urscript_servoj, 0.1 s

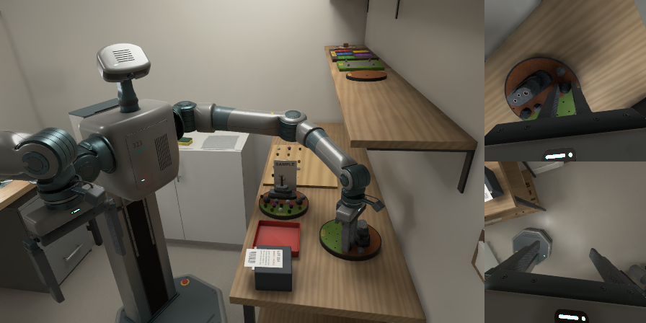R joints -9 119 20 118 -60 85 -146, 433 -444 321, 0 0 -100, 0 -100 0, 128. L joints 87 23 -101 60 94 -79 29, 766 212 34, 0 0 -100, -12 -99 0, 31. Torso joints 719. Base. Camera 975 -660 780, -52 73 -44, 83 55 -6
servoj([-0.1487, 2.0825, 0.3465, 2.0574, -1.0451, 1.4777, -2.5511]) # right
rq_move(0) # right
servoj([1.5259, 0.4091, -1.7573, 1.0424, 1.6332, -1.3707, 0.5067]) # left
rq_move(194) # left
set_torso([0.719])
set_base([0.000, 0.000, 0.0000])

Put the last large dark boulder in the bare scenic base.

servoj([1.5259, 0.4075, -1.7574, 1.0407, 1.6333, -1.3724, 0.5066]) # left
rq_move(174) # left
set_base([0.000, 0.000, -0.0002])
